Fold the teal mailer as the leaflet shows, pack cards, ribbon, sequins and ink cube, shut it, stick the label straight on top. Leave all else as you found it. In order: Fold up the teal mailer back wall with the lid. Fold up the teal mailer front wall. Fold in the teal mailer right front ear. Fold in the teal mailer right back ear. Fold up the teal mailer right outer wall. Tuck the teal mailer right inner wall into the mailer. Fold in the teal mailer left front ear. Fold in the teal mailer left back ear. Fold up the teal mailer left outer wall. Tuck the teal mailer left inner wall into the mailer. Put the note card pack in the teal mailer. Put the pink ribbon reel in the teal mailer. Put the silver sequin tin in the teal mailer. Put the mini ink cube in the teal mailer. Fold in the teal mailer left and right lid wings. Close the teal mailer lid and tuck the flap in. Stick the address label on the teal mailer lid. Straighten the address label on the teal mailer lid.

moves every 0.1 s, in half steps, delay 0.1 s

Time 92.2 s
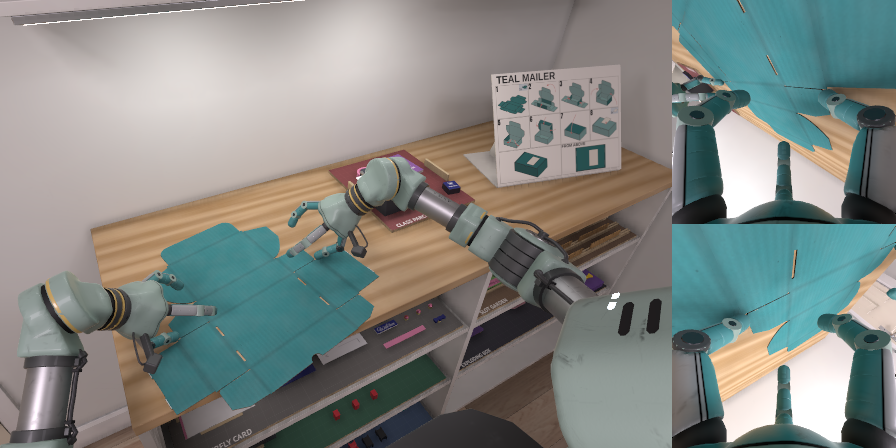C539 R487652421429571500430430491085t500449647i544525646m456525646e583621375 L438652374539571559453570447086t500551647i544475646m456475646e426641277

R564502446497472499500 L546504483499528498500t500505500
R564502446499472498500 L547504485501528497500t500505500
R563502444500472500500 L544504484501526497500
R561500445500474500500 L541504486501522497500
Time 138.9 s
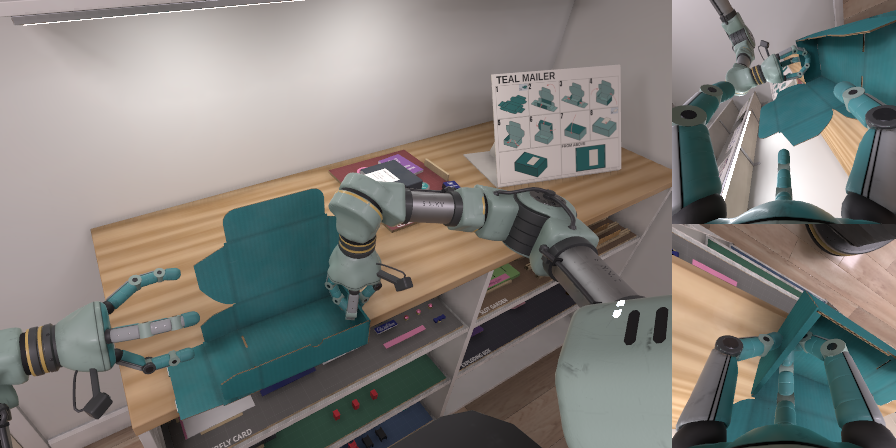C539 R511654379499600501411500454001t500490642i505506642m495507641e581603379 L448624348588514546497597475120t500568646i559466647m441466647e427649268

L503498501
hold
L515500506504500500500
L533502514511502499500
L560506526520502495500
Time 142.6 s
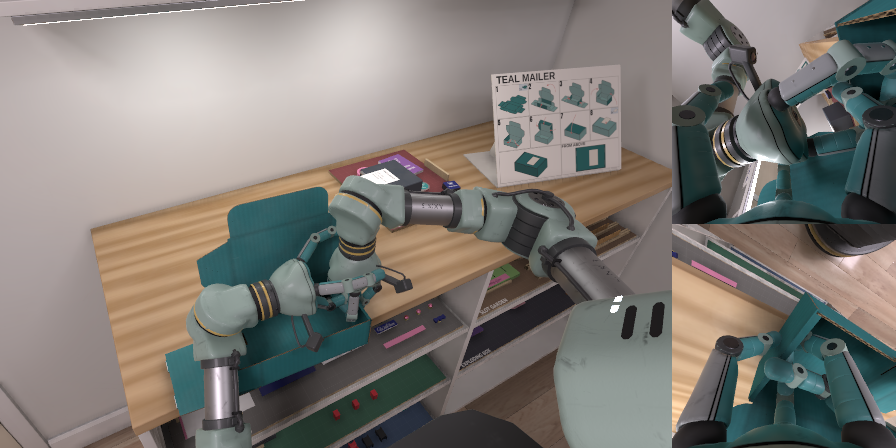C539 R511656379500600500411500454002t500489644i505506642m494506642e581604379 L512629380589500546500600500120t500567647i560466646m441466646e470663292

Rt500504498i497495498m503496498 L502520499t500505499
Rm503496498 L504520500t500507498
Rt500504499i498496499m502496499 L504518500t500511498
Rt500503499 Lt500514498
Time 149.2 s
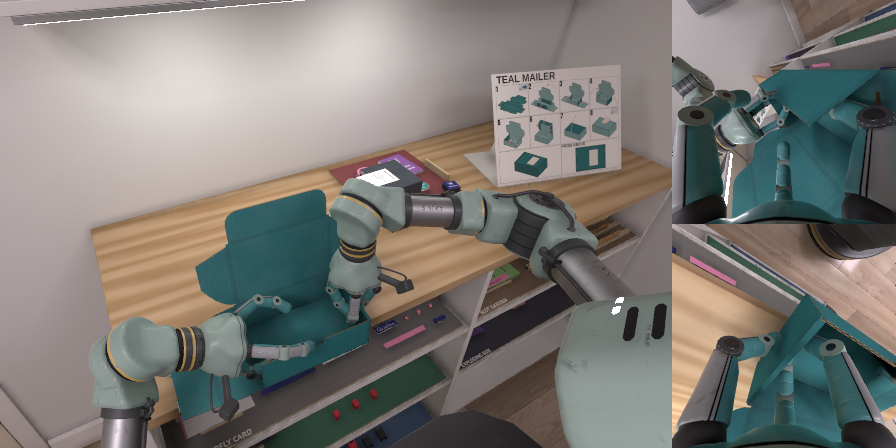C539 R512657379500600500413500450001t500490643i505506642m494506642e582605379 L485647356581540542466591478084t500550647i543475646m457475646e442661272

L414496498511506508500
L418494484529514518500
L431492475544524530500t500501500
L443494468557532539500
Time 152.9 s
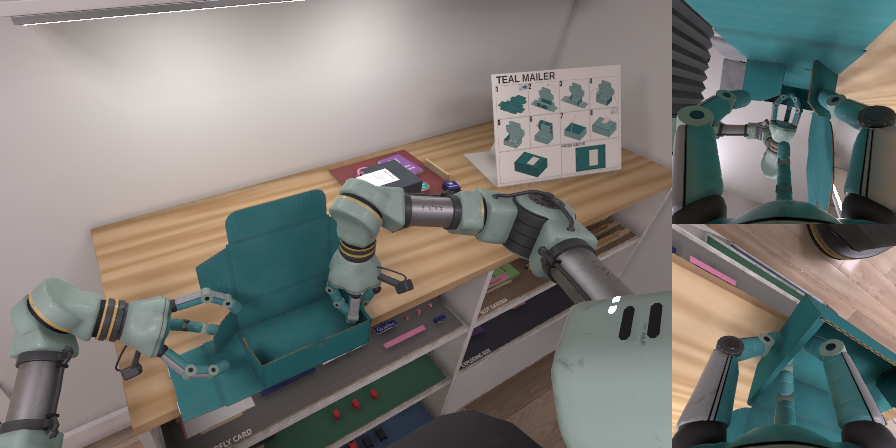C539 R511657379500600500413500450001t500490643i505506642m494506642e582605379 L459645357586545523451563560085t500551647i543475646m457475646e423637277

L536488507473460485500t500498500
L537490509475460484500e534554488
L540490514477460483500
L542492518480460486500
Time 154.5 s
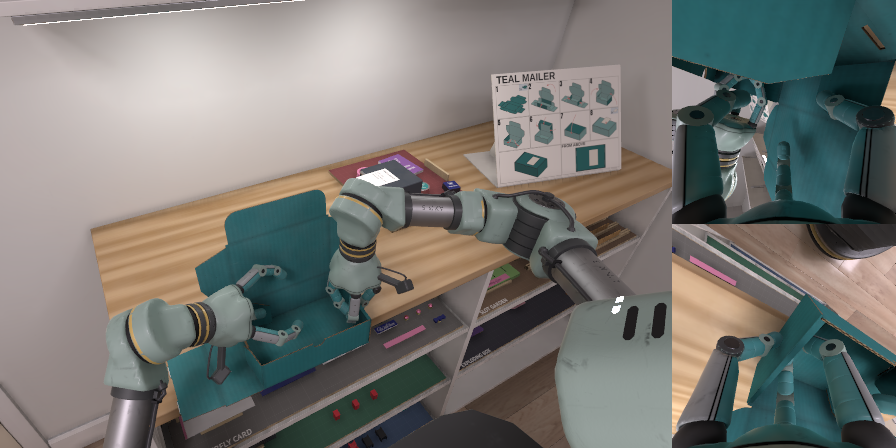C539 R512657379500600500413500450001t500490643i505506642m494506642e582605379 L478644370563546562431570518084t500549647i543475646m457475646e439656276

L426488429462510445500e470492467
L426492429459498447500
L446496445468494463500
L470498467
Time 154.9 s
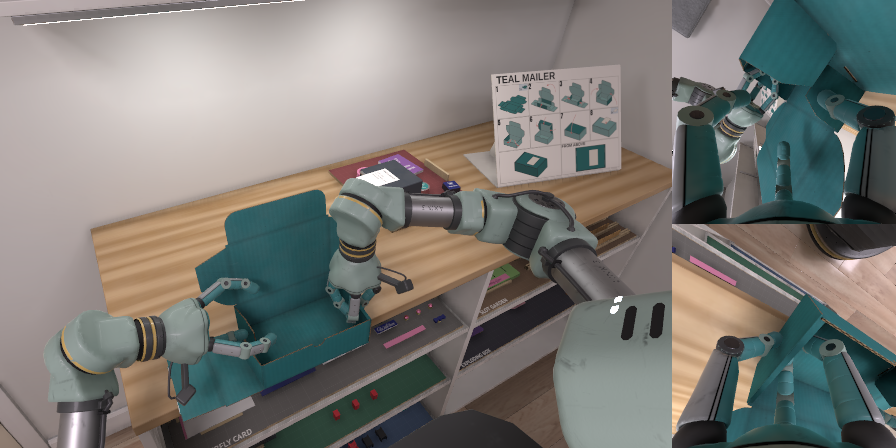C539 R511657379500600500413500450001t500490643i505506642m494506642e582605379 L468642360578537550453588508085t500550647i543475646m457475646e434655270

L490498487
hold
hold
hold
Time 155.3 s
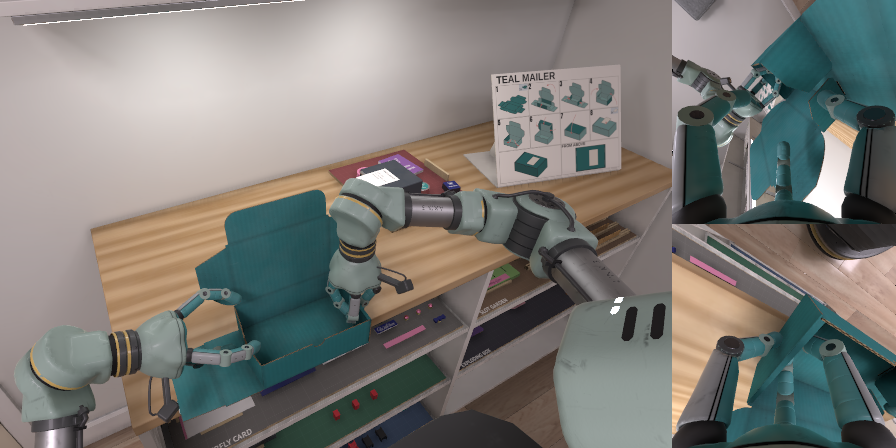C539 R511657379500600500413500450001t500490643i505506642m494506642e582605379 L464642355580534549461592500085t500550647i543475646m457475646e433656267

L491502480500494496500t500498500i498501500m502501500
L477508460499488489500t500490500i491505500m509505500
L460516429496480481500t500488500i489506500m510506500
L450522407497474474500t500488500i490506500m510506500
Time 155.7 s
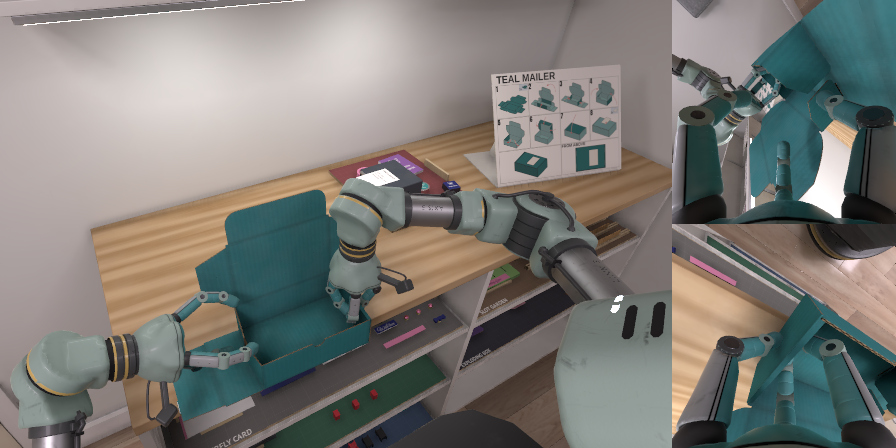C539 R512657379500600500413500450001t500490643i505506642m494506642e582605379 L464642354580534550461592499082t500549647i543476646m457475646e433657264

L450528391497472470500t500489500i490506500m510506500
L458532384499472466500t500496499i495503499m504503499e551566370
L476540387501474465500t500487496i484509495m516509495e568564377
L492550401503478469500t500499500i499500500m501501500e581560390
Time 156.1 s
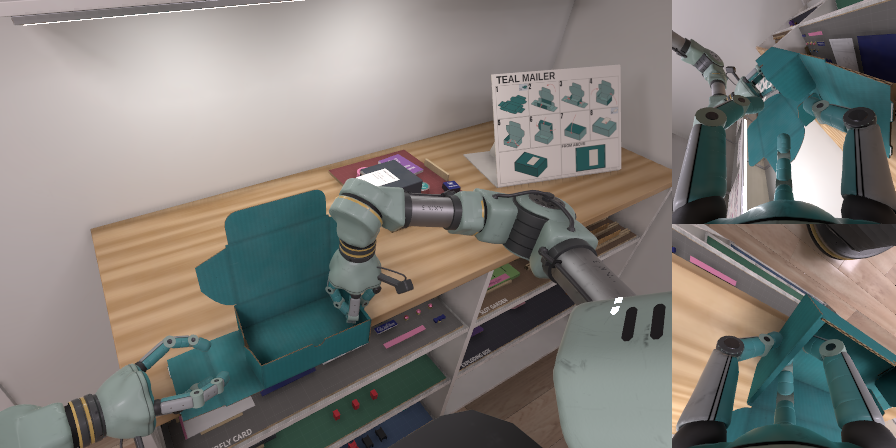C539 R511657379500600500413500450001t500490643i505506642m494506642e582605379 L455647338576522562477597493051t500533647i529483646m471483646e437666246

L501564433502486478500t500490498i489506497m511507497e569544420
L500570468502492487500t500503502i503498502m497498502
L488558511i504498502m497498502
L477534541
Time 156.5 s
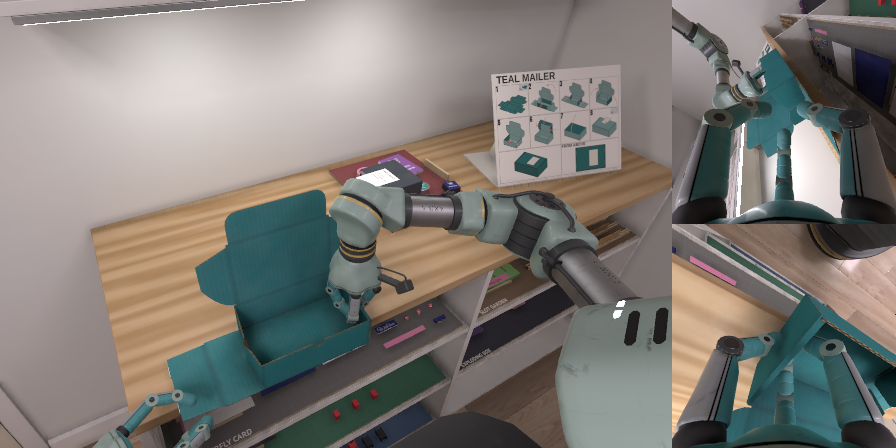C539 R512657379500600500413500450001t500490643i505506642m494506642e582605379 L454654326572512569491599492034t500526645i521488644m479488644e448674231

L475500553500502500500
L478474547
L487448535498504501500
L497432523500506500500
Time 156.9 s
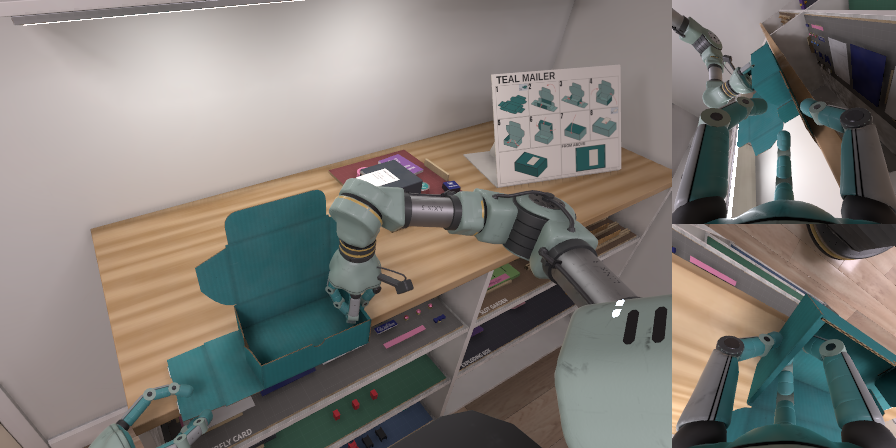C539 R511657379500600500413500450001t500490643i505506642m494506642e582605379 L450659331572510569493600493044t500530647i526485647m474485647e446673236

L506422522500512500500
L511418528502516499500
L520418539503522496500e466464579
L527422547504526495500e472462589
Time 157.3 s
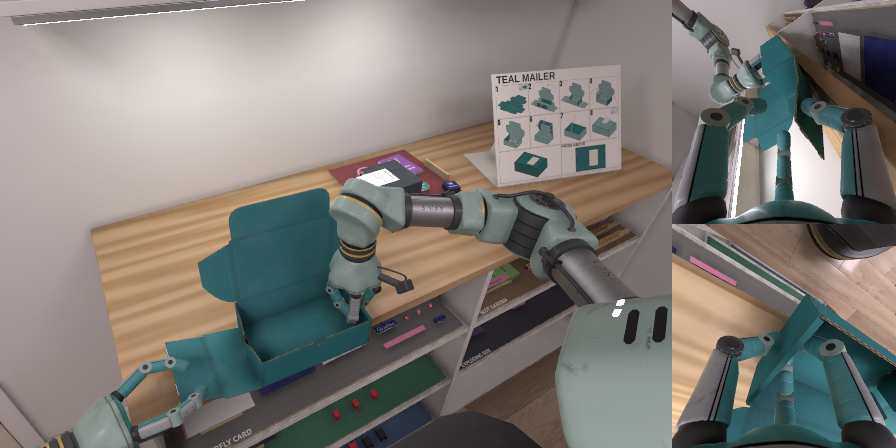C539 R512657379500600500413500450002t500490643i505506642m494506642e582605379 L450648336575510565493599493045t500531647i526485647m474485647e440669243

L538428555505528493500
L544438558505528493500
L552450560505524493500
L557464560505518493500
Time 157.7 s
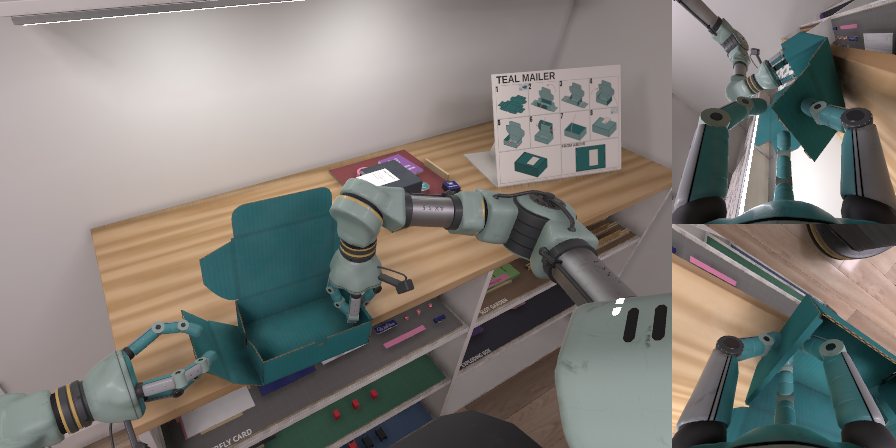C539 R512657379500600500413500450002t500489643i505506642m494506642e582605379 L454638342583507556495600496045t500531647i526485647m474485647e436663257

L559476556505510493500
L557488553503504494500
L544510537t500499500
L527530524501500497500
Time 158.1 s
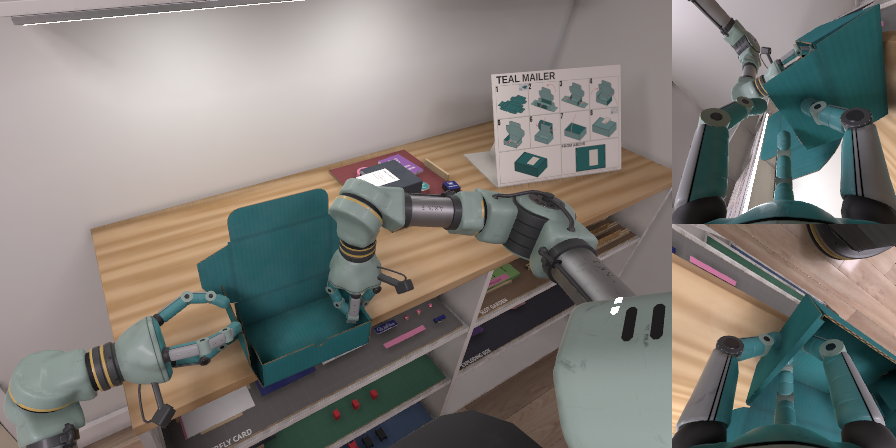C539 R511657379500600500413500450001t500490643i505506642m494506642e582605379 L463632352588501547499600499045t500531647i526485647m474485647e439661268

L509546508
L498552501e513514490
L493550495t500502500
L492546493t500504501
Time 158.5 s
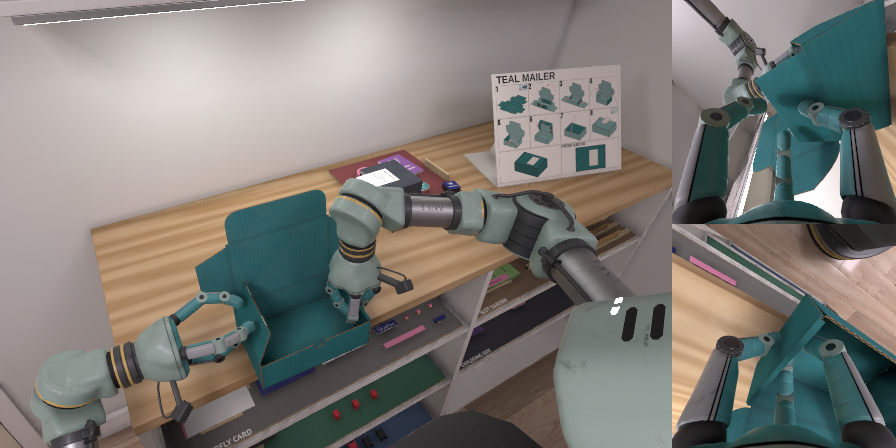C539 R511657379500600500413500450001t500490643i505506642m494506642e582605379 L466637355588500547500600500042t500527646i526485647m474485647e442663268

L495534496t500506501
Lt500506502
Lt500505501
hold
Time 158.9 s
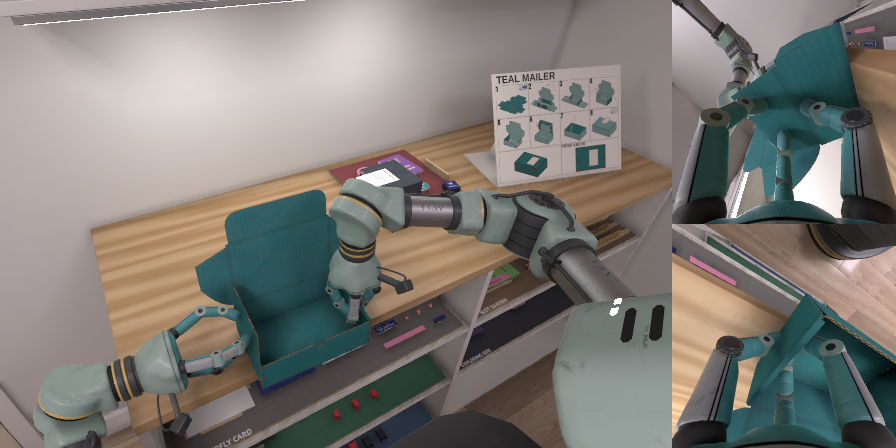C539 R511657379500600500413500450001t500490643i505506642m494506642e582605379 L465643354588500547500600500044t500530646i526485647m474485647e442664266

Lt500503501
hold
L503498501498500505500
L506496503493500516500t500501501
L510494506484500529500
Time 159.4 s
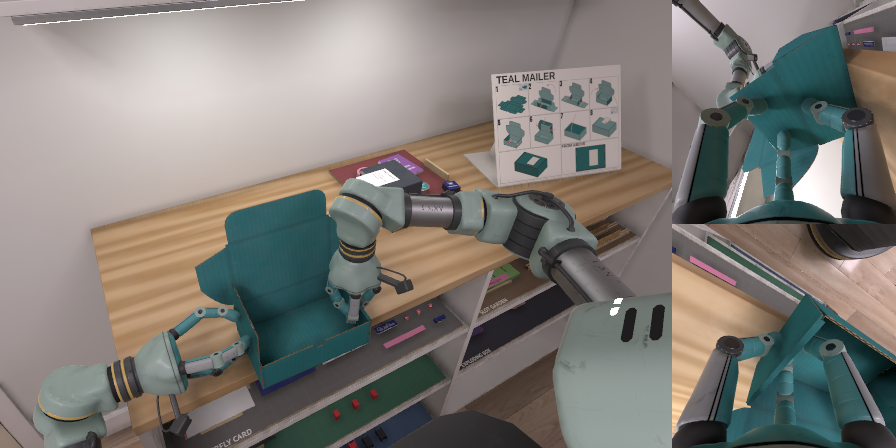C539 R511657379500600500413500450001t500490643i505506642m494506642e582605379 L465644354588500547500600499046t500532647i526485647m474485647e442664266

L515492506478500542500
L518492508473500550500
L518492508471500555500
L518494508471500555500t500499499
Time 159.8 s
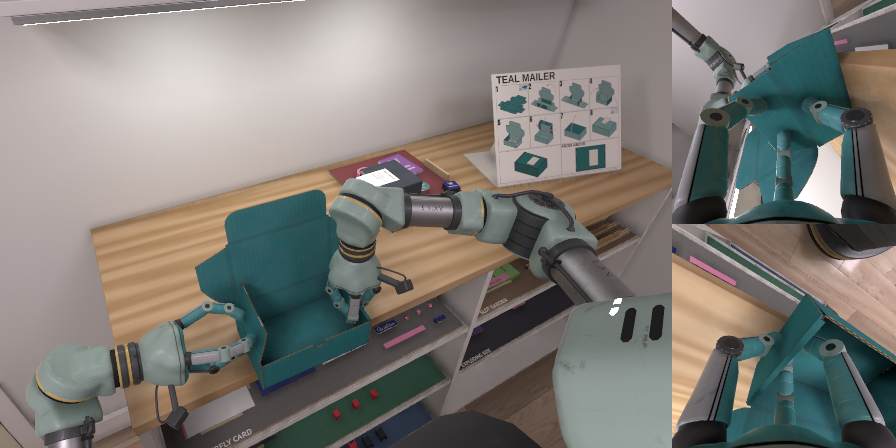C539 R511657379500600500413500450001t500490643i505506642m494506642e582605379 L466644355586522546481598489046t500532647i526484647m474485647e437659267

L518496508471500555500t500498499e459432541
L519500510471498555500m499500500
L519502510470500556500
L519504510470500556500
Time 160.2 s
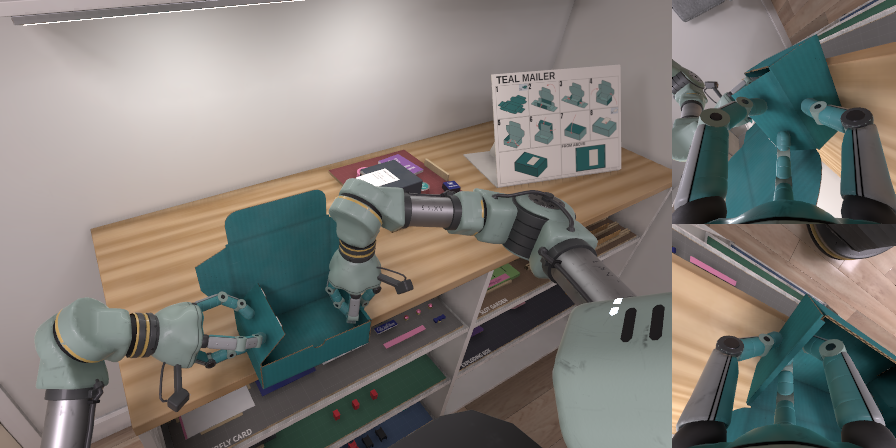C539 R511657379500600500413500450001t500490643i505506642m494506642e582605379 L468644356575552540454585475045t500531647i526484647m474484647e429649273

L517504509470500556500
L517508509471500558500
L516508507471500558500
L516512507470500556500
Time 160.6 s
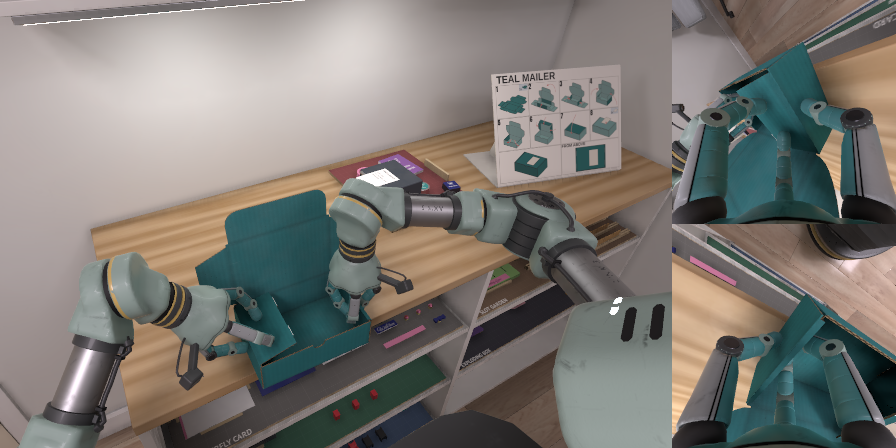C539 R511657379500600500413500450001t500490643i505506642m494506642e582605379 L470646358555578529431562463045t500531647i527485647m474485646e425636282

L516514507470500556500
L516518507471500555500e520404572
L513520507471500555500e527398572
L509518504474500551500e530400566
